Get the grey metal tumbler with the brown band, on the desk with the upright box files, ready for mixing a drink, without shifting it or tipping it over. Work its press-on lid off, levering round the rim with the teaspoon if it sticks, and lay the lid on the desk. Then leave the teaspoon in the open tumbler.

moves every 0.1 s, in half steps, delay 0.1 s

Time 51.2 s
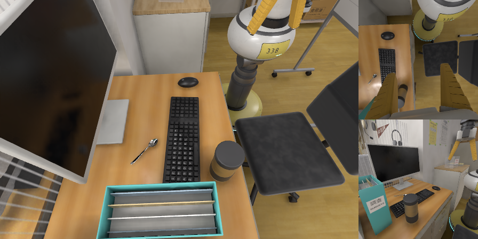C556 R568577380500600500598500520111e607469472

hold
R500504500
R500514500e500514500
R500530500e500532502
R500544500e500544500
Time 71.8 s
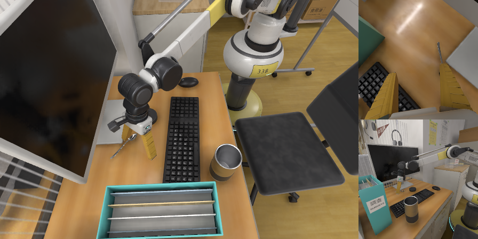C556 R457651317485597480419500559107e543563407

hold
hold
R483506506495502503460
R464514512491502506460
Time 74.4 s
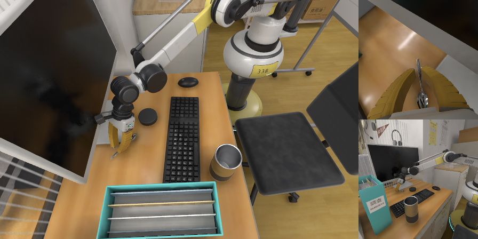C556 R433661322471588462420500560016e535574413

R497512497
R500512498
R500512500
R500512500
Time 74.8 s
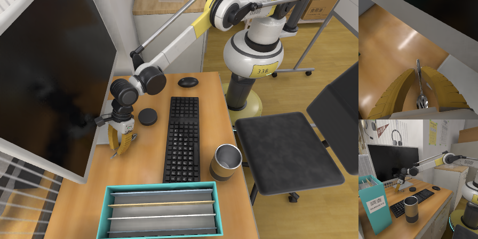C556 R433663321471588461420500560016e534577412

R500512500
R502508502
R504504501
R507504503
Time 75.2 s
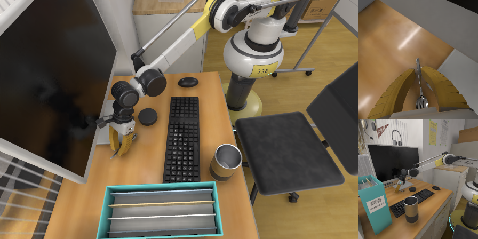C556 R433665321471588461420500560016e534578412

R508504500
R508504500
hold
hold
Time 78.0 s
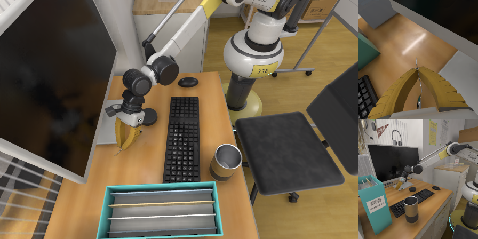C556 R441653319468582452417500556000e540558414

R502496500500498500500
R515484495494496501500
R532468489488494503500
R555448481483490506500
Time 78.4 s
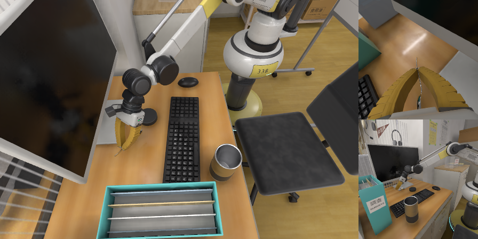C556 R442652319468581451416500555000e540556415

R568436476479488507500
R576428473475486508500
R578424472475486508500
R580426472473486506500
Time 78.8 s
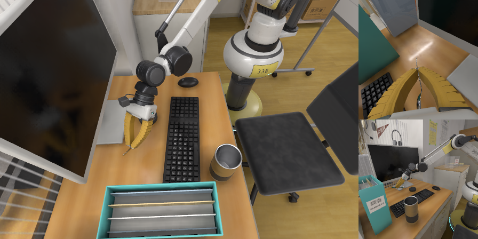C556 R455639314468572438412503548000e547542418

R582430471473484506500
R584434471473484508500
R587438468473484508500
R591444467471484509500
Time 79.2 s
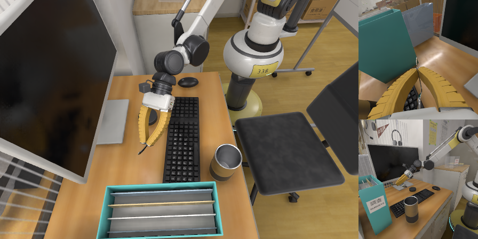C556 R472624308472557423408506538000e556531421

R593448469471484509500
R595452466471484509500
R597456466471484509500
R601462465469482509500
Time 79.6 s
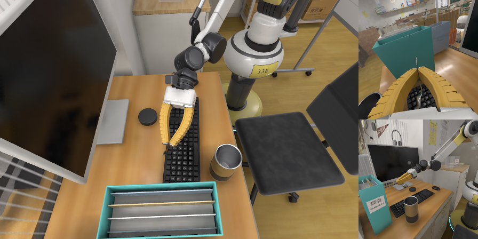C556 R491613302477539411404506527000e563525422

R601468465469482509500
R599474465471484509500
R603478465471484509500
R595482468475486508500
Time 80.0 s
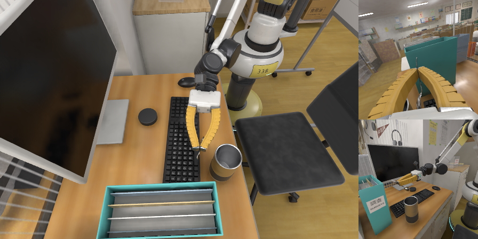C556 R512606295486519403401504515000e568525419

R580488474479486507500
R559492480483490506500
R538494487488492503500
R519496494494496501500
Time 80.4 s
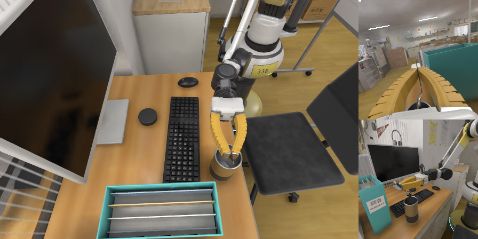C556 R529603289494503400400501506000e570528413

R507498496
hold
hold
R501524504
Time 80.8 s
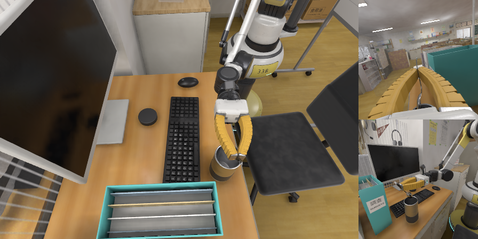C556 R531603288495500400400500505000e571529412

R504548507
R505568511
R505572513
R502564510
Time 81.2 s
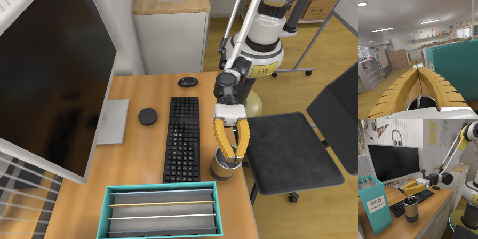C556 R532611289495499400400500505000e568534408

R499548504
R501532504
R500524502
R500514500
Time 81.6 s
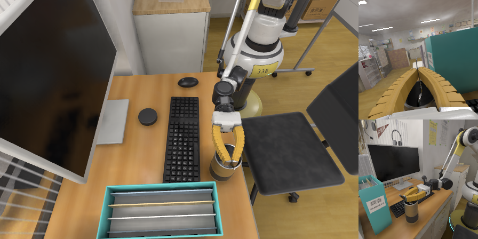C556 R532622291495500400400500505000e565541404

hold
hold
hold
R500500500500500500516
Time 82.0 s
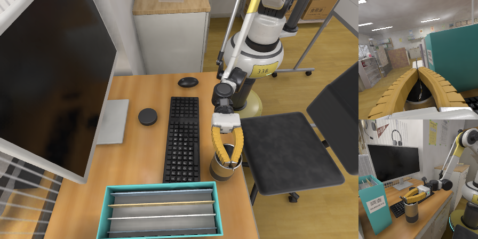C556 R532624291495500400400500505000e565543403

hold
hold
hold
hold
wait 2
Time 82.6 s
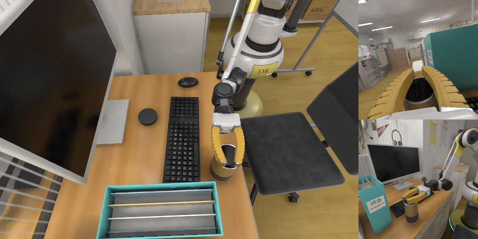C556 R532624291495500400400500505023e565543403

hold
hold
hold
R501482506506500501540
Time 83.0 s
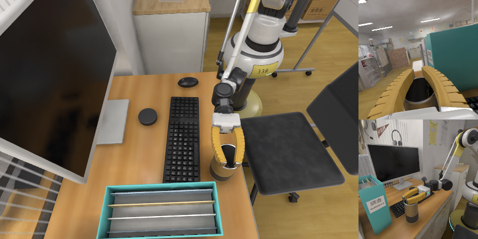C556 R532624291495500400400500505023e565543403

R501464514514500499540
R501456524522500499540
R500460529531500499540
R501464533534500498540
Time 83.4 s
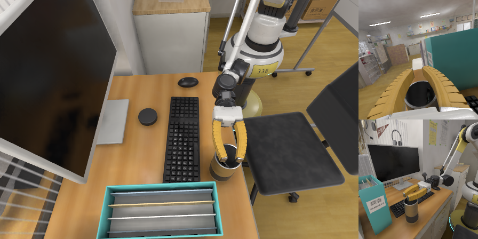C556 R532618294495509401400500505034e568533409

R502464536534500498540
R502468536534500498540
R502468534534500498540
R501472531531500499520
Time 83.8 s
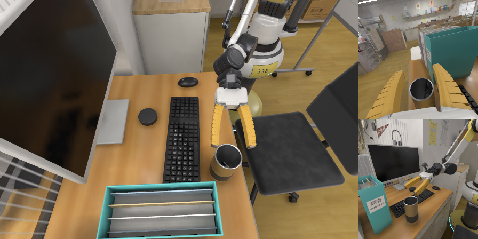C556 R533611301496534406400500504091e576518424

R500476527526500498500
R500484518518500500500
R501488514512500499500
hold
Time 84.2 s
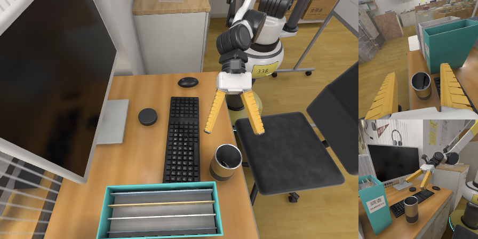C556 R533606306496551414400500504111e582511433

hold
hold
hold
hold
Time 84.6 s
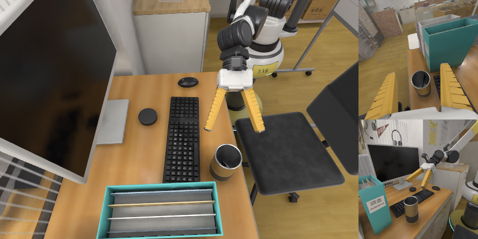C556 R533605307496553415400500504111e583510434

hold
hold
hold
hold
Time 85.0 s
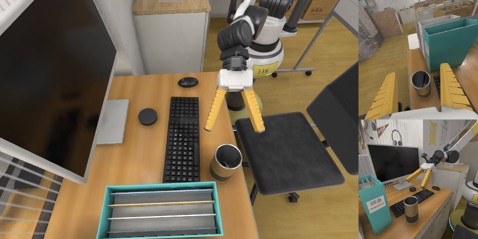C556 R533605307496553415400500504111e583510434

hold
hold
hold
hold
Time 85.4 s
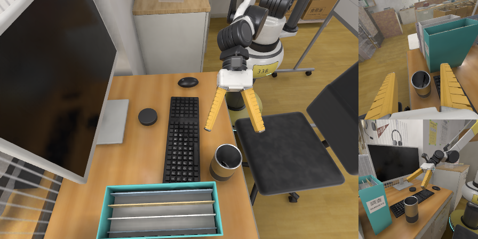C556 R533605307496553415400500504111e583510434

done
